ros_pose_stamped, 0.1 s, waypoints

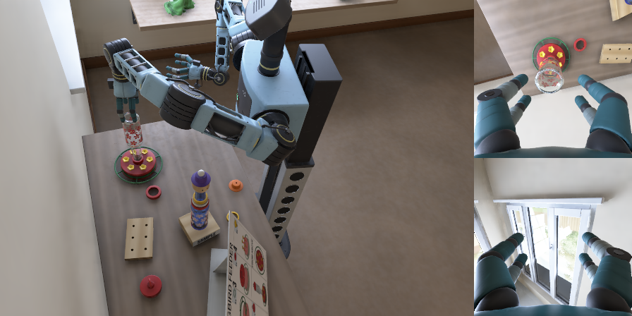R 331 -476 185, 91 -40 0, 40 91 0, 85, tips 18 -51 131, 19 51 131, -19 50 131, -19 -50 131. L 486 -59 318, -1 1 -100, 5 100 1, 72, tips 19 44 131, 19 -44 131, -19 -44 131, -19 44 131. Base. Camera 343 846 1162, -17 -61 -77, -98 15 10
right_pose: {position: {x: 0.3308, y: -0.4757, z: 0.1853}, orientation: {x: 0.147, y: 0.692, z: -0.145, w: 0.692}}
right_gripper: {position: 0.0848}
right_thumb: {thumb_x: 0.0183, thumb_y: -0.0505, thumb_z: 0.1312}
right_index: {index_x: 0.0186, index_y: 0.0505, index_z: 0.1311}
right_middle: {middle_x: -0.0186, middle_y: 0.0504, middle_z: 0.1311}
right_ring: {ring_x: -0.0186, ring_y: -0.0501, ring_z: 0.1314}
left_pose: {position: {x: 0.4855, y: -0.0595, z: 0.3181}, orientation: {x: -0.024, y: -1.000, z: -0.003, w: 0.006}}
left_gripper: {position: 0.0718}
left_thumb: {thumb_x: 0.0187, thumb_y: 0.0440, thumb_z: 0.1312}
left_index: {index_x: 0.0186, index_y: -0.0440, index_z: 0.1313}
left_middle: {middle_x: -0.0186, middle_y: -0.0435, middle_z: 0.1312}
left_ring: {ring_x: -0.0186, ring_y: 0.0440, ring_z: 0.1309}
base: {forward: 0.0000, left: 0.0000, turn_left: 0.000}

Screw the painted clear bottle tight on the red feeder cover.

right_pose: {position: {x: 0.3299, y: -0.4762, z: 0.1864}, orientation: {x: 0.146, y: 0.692, z: -0.146, w: 0.692}}
right_gripper: {position: 0.0852}
right_thumb: {thumb_x: 0.0183, thumb_y: -0.0507, thumb_z: 0.1312}
right_index: {index_x: 0.0186, index_y: 0.0509, index_z: 0.1311}
right_middle: {middle_x: -0.0186, middle_y: 0.0507, middle_z: 0.1311}
right_ring: {ring_x: -0.0186, ring_y: -0.0511, ring_z: 0.1313}
left_pose: {position: {x: 0.4878, y: -0.0651, z: 0.3150}, orientation: {x: -0.016, y: -1.000, z: -0.001, w: 0.002}}
left_thumb: {thumb_x: 0.0185, thumb_y: 0.0439, thumb_z: 0.1313}
left_index: {index_x: 0.0186, index_y: -0.0443, index_z: 0.1313}
left_middle: {middle_x: -0.0186, middle_y: -0.0438, middle_z: 0.1312}
left_ring: {ring_x: -0.0186, ring_y: 0.0439, ring_z: 0.1312}
base: {forward: 0.0001, left: -0.0008, turn_left: -0.001}
